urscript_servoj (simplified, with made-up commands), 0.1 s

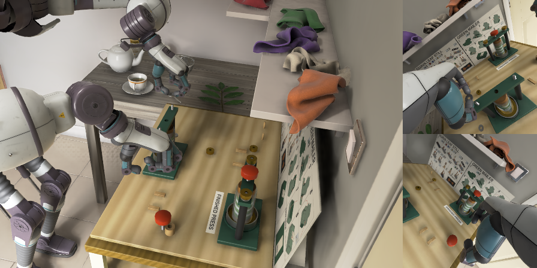R joints 104 70 -77 119 69 -60 32, 687 -276 231, 2 1 -100, 93 37 2, 29, tips 24 24 134, 25 92 135, 8 54 93. L joints 110 51 -84 133 50 -86 78, 620 103 234, 3 0 -100, -100 5 -3, 7, tips 24 -38 133, 27 -75 135, 9 -55 79. Torso joints 452. Base. Camera 936 -907 841, -16 80 -58, 97 24 6
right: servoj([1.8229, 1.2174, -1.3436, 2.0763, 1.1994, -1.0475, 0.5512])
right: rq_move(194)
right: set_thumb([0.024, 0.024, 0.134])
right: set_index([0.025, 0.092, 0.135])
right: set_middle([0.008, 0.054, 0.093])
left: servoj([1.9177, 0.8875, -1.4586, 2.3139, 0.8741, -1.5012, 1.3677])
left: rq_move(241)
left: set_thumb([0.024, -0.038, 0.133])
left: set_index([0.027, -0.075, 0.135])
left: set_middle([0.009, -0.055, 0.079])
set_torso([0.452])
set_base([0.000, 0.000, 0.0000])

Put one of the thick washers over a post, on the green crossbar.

right: servoj([1.8230, 1.2165, -1.3437, 2.0758, 1.1992, -1.0478, 0.5515])
left: servoj([1.8981, 0.8861, -1.4668, 2.3090, 0.8494, -1.4908, 1.3701])
left: rq_move(255)
left: set_thumb([0.025, -0.046, 0.130])
left: set_index([0.028, -0.068, 0.132])
